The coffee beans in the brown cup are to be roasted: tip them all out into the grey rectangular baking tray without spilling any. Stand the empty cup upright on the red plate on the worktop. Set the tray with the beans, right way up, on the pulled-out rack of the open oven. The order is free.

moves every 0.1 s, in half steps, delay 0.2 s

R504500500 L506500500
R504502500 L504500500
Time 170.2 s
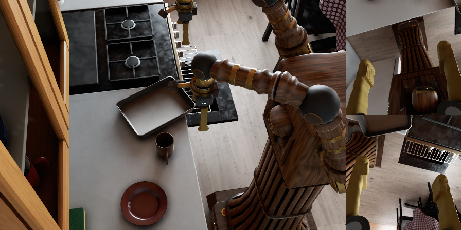C556 R510782534500600499486501599100e574699495 L521761426500600499486501599100e593698392

R504512500e465534503 L504510500e458536503
R504526500e465548503 L504526500e458552503
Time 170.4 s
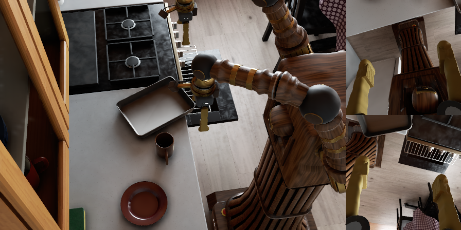C556 R510781534500600499486501599100e574699495 L521760426500600499486501599100e593698392

R504540500e465564504 L504542500e460568502
R503554501e465574504 L504556499e460576502
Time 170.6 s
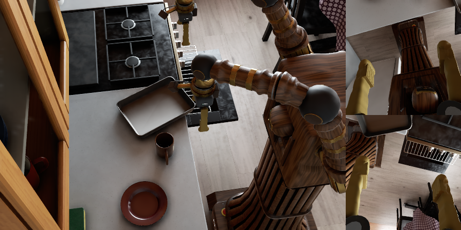C556 R510783534500600499486501599100e574699495 L521761426500600499486501599100e593698392

R503564501e463578505 L504566499e461580504
R504564500e463578503 L504564499e461580504
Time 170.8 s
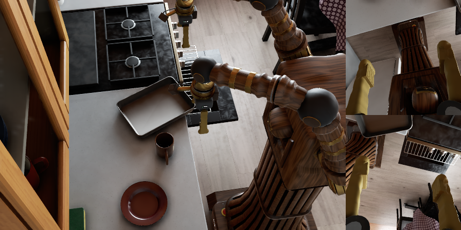C556 R510786534500600499486501599100e574702495 L521765426500600499486501599100e593701392

R504560500e465576503 L504560500e461580504
R504554500e467576502 L504556500e460578502
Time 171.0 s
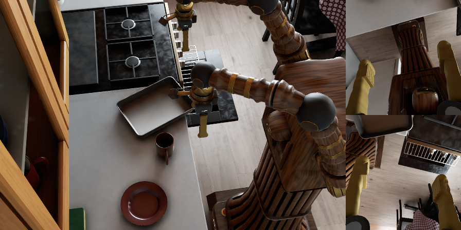C556 R510792534500600499486501599100e574707496 L521771425500600499486501599100e593706392

R504554500e467576502 L504554500e460578502
R504554500e467576502 L504554500e462578501
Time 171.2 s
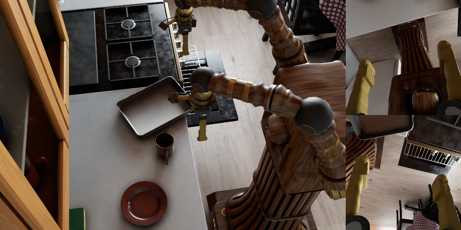C556 R510797534500600499486501599100e574711496 L521775426500600499486501599100e593711392

R503554501e467576504 L504554500e462578501
R504554500e467576504 L504554500e463578503
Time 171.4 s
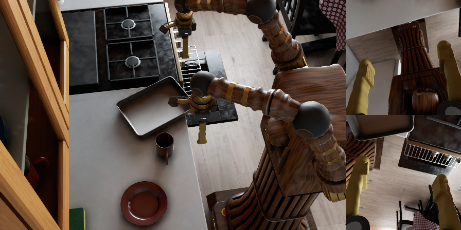C556 R510801534500600499486501599100e574716496 L521780426500600499486501599100e593715392

R504552500e469576503 L504552500e463578503
R504552500e468576501 L504552500e463578503
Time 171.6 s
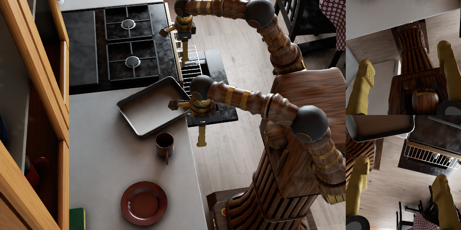C556 R510806534500600500486501599100e573720496 L521784426500600499486501599100e593719392

R503552501e468576501 L504554500e463578503
R503552501e468576501 L504554500e465578503
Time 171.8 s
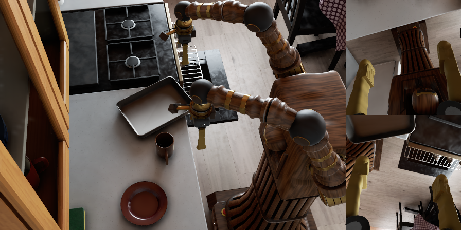C556 R510810534500600499486501599100e573725496 L521789426500600499486501599100e593724392

R503550501e471574502 L504550499e465578503
R504540500e473572502 L504540499e465576503
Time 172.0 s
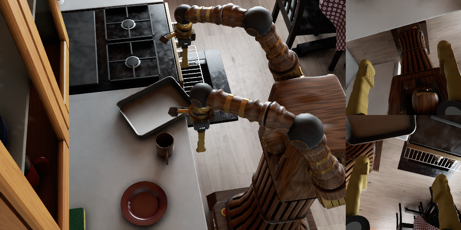C556 R510814534500600499486501599100e573729496 L521793426500600499486501599100e593728392

R504526499e473556502 L504526499e465560503
Re471540502 Le465544503
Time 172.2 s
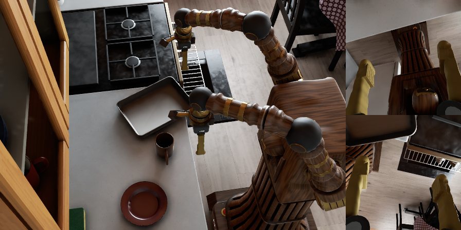C556 R510818534500600499486501599100e573734496 L521797426500600499486501599100e592733392

hold
hold
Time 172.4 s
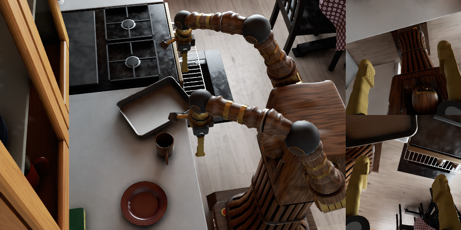C556 R510821534500600500486501599100e574737496 L521799426500600499486501599100e593737392

hold
R504500509 L503504501502504506500
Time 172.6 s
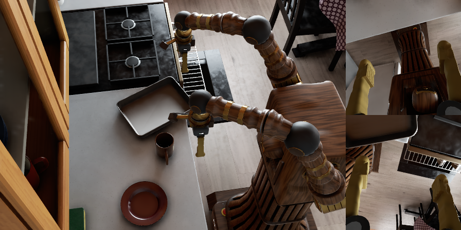C556 R510821533500600500486500599100e574738495 L521800426500600499486501599100e593738392

R501500519 L497506503504512509500
R499500537 L489510506509522518500
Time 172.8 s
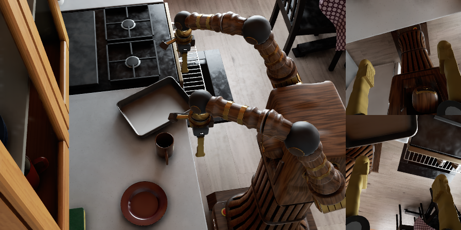C556 R510821533500600499486501599100e574738495 L521800426500600499486501599100e593738392

R496500551 L482514509514532527500
R495498562 L476518511518542536500
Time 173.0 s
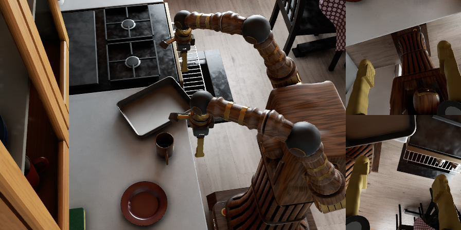C556 R510821535500600499486501599100e574738496 L520800426497600501489499599100e593738391

R496498563 L473520512522548543500
R497498555 L470522516524552547500
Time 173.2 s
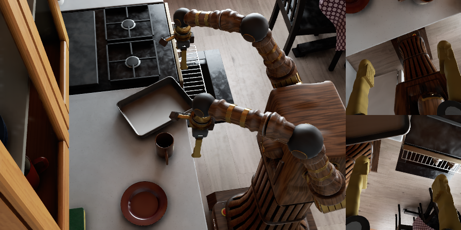C556 R509821539500600499486501599100e573739499 L518802426490599505498495600100e594737389

R498500541 L467522515525554548500
R500500523 L467528515525556550500
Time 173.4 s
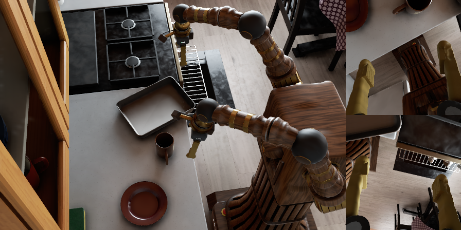C556 R509821544500600499486501599100e571740503 L516804427480597513513489599100e596736385

R502498512 L469534514525556550500
L470548516525556550500
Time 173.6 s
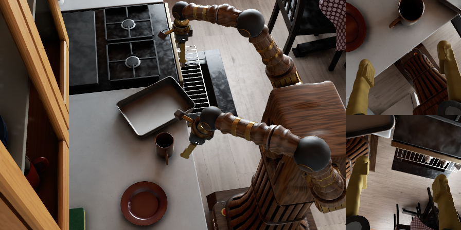C556 R508821547500600499486501599100e570740506 L513806429470593523529486595100e596736379

L470564518525556550500
L470584518525556550500
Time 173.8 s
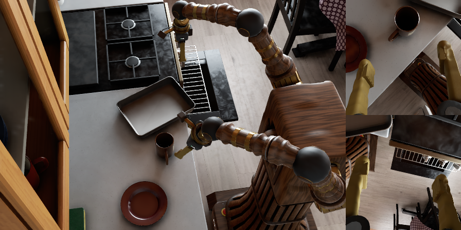C556 R508821548500600499486501599100e570741507 L510809430462586535546485588100e595737372

L472596517525556548500
L476598515523552545500
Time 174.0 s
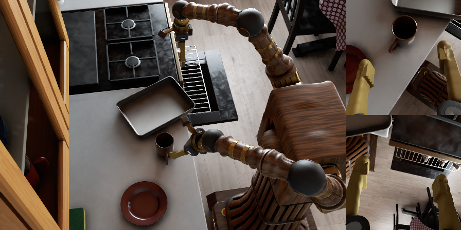C556 R508821548500600499486501599100e570741507 L507814431458578547561486578100e591741364

L481590511519546540500
L486572509516534532500
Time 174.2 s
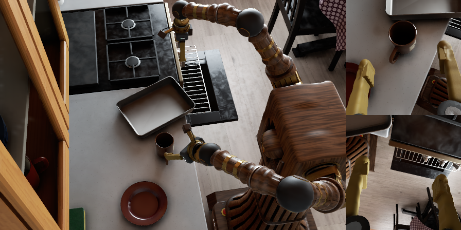C556 R508821548500600499486501599100e570741507 L504822433457569558574490567100e584748356

L491552505511524524500
L497530503507514514500
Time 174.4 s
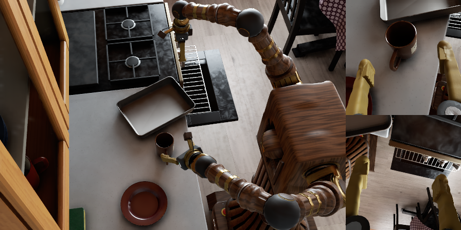C556 R508821548500600499486501599100e570741507 L503829434458561567583495556100e577758349

hold
hold
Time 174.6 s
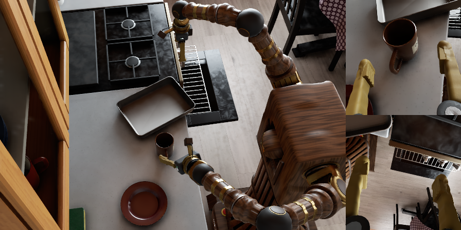C556 R508821548500600499486501599100e570741507 L502833434459556572586499551100e573767343

hold
hold
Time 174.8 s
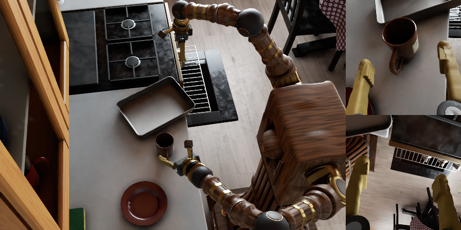C556 R508821548500600499486501599100e570741507 L501834434459554573587500549100e572771341

hold
hold
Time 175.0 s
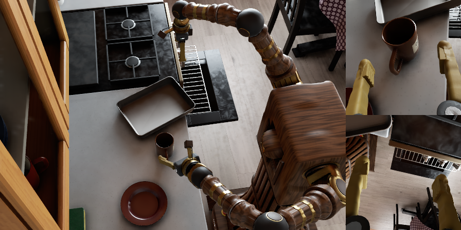C556 R508821548500600499486501599100e570741507 L501834434459554573587500549100e572772341

R504498500
R507498502 L508496504
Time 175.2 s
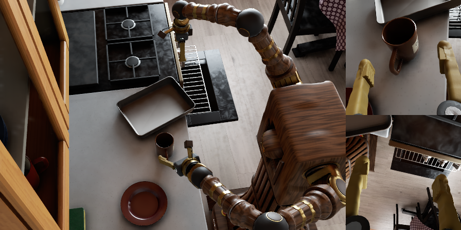C556 R508821548500600499486501599100e570741507 L501834434459554573587500549100e572772341

hold
hold
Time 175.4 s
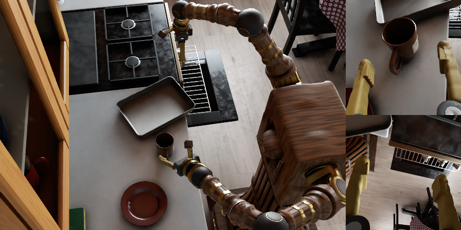C556 R508821548500600499486501599100e570741507 L501834434459554573587500549100e572772341

R504498500
hold
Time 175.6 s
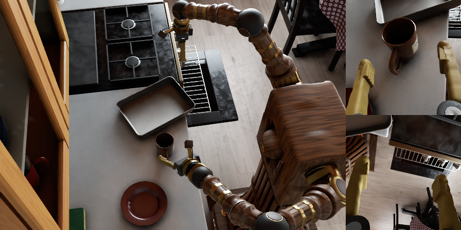C556 R508821548500600499486501599100e570741507 L501834434459554573587500549100e572772341

hold
L502504510
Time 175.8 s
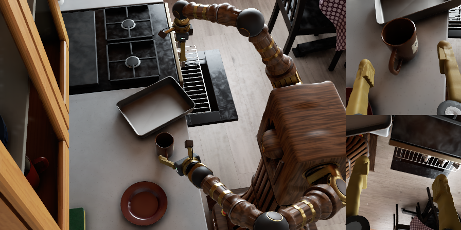C556 R508821548500600499486501599100e570741507 L502834434459554573587500549100e572772341

L496510518
L485522535
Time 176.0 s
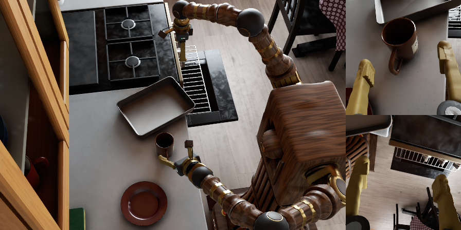C556 R508821548500600499486501599100e570741507 L502834434459554573587500549100e572772341

L477532547
L469540561
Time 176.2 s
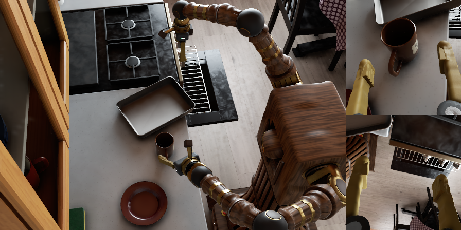C556 R508821548500600500486501599100e570741507 L501835436459554573587500549100e571772342

L465544566
L468540563
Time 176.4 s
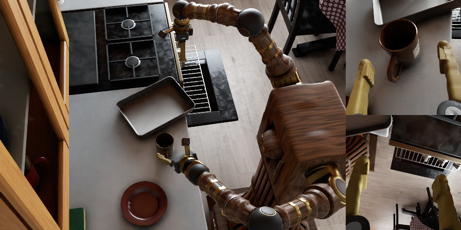C556 R508821548500600500486501599100e570740507 L498838439459554573587500549100e568773345

L475534554
L484524538
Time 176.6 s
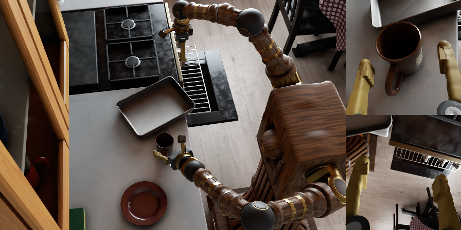C556 R508821548500600500486500599100e571740507 L495842444459555573587500549100e564776350

L493514526
hold
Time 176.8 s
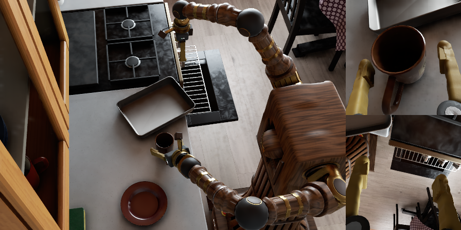C556 R508821548500600500486501599100e571740507 L493845449459554573587500549100e561778355

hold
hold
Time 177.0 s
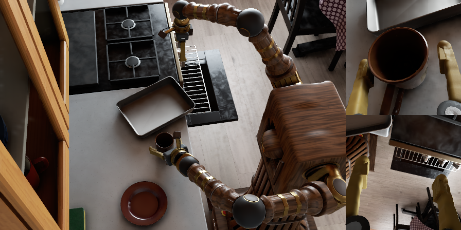C556 R508821548500600500486501599100e571740507 L492846450459554573587500549100e559780357

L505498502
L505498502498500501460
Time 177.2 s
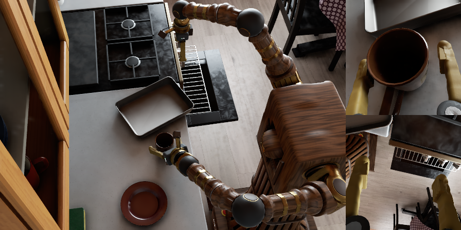C556 R508821548500600499486501599100e570740507 L492846451459554573587500549100e559780358

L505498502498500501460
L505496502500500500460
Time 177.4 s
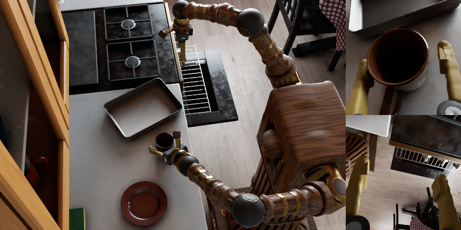C556 R508821548500600499486501599100e570741507 L492846451459554573587500549100e559780358

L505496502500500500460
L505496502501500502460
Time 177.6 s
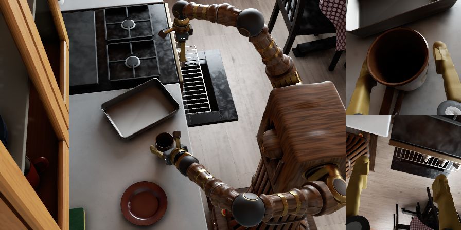C556 R508821548500600499486501599100e570741507 L491846451459555573587500549079e559780358

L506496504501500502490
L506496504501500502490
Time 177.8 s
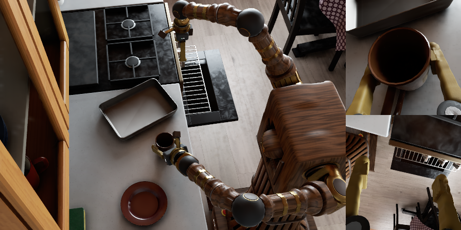C556 R508821548500600499486501599100e570741507 L491846451459555573587500549071e559780358

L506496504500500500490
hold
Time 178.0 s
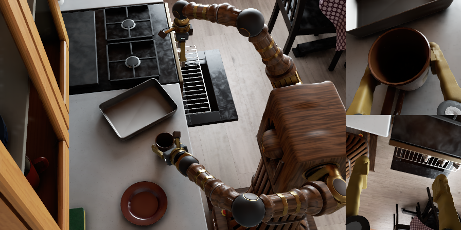C556 R508821548500600499486501599100e570741507 L491846451459554573587500549071e559780358

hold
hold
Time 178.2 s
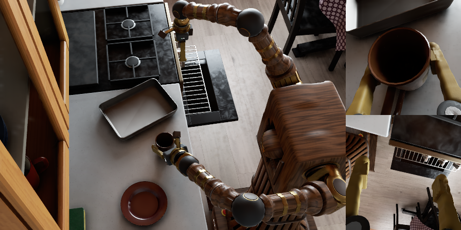C556 R508821548500600499486501599100e570741507 L491846451459554573587500549071e559780358

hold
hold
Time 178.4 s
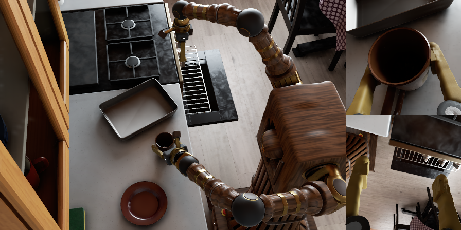C556 R508821548500600499486501599100e570741507 L491846451459555573587500549071e559780358

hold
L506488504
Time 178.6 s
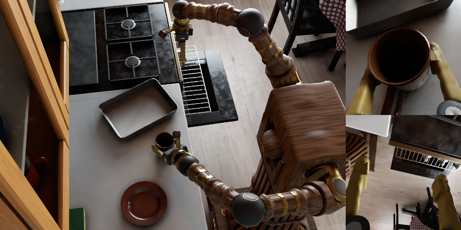C556 R508821548500600499486501599100e570741507 L491846451459555573587500549071e559780358

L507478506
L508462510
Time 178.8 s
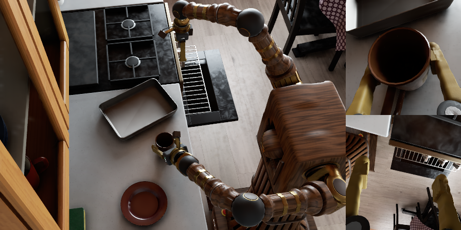C556 R508821548500600499486501599100e570741507 L491846451459555573587500549071e559780358

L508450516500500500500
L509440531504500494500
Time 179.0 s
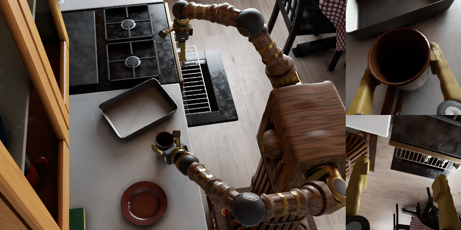C556 R508821548500600499486501599100e570741507 L491845451459555573587500549071e559779358

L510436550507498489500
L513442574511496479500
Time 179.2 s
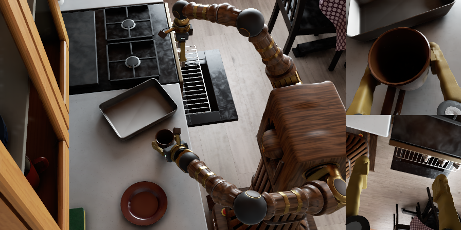C556 R508821548500600499486501599100e570741507 L492841452459554573587499549071e560777359

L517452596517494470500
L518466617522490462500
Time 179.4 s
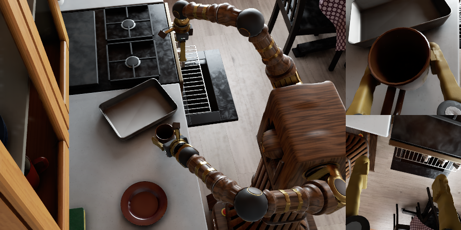C556 R508821548500600500486501599100e570741507 L492836456461554574587495550071e561775360

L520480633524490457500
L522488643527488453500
